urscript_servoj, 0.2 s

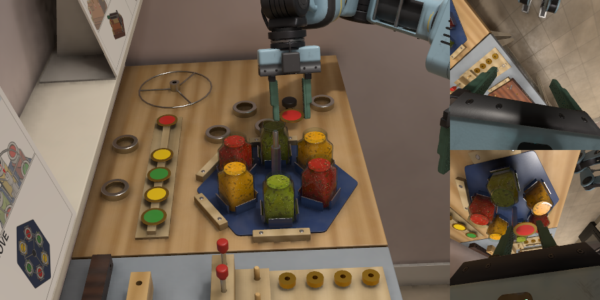R joints -34 72 82 123 106 -89 -33, 343 -463 137, 27 32 -91, -77 63 -1, 46. L joints 143 7 -85 88 -66 99 -96, 431 -32 252, 0 0 -100, 0 100 0, 110. Torso joints 389. Base. Camera 1119 285 805, -52 -64 -57, -74 66 -6
servoj([-0.6020, 1.2506, 1.4348, 2.1404, 1.8579, -1.5560, -0.5780]) # right
rq_move(149) # right
servoj([2.4972, 0.1289, -1.4812, 1.5342, -1.1441, 1.7203, -1.6825]) # left
rq_move(0) # left
set_torso([0.389])
set_base([0.000, 0.000, 0.0000])

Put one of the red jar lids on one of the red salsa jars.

servoj([-0.5845, 1.3336, 1.3806, 2.2136, 1.9069, -1.5112, -0.5957]) # right
rq_move(152) # right
set_base([0.000, 0.000, 0.0003])
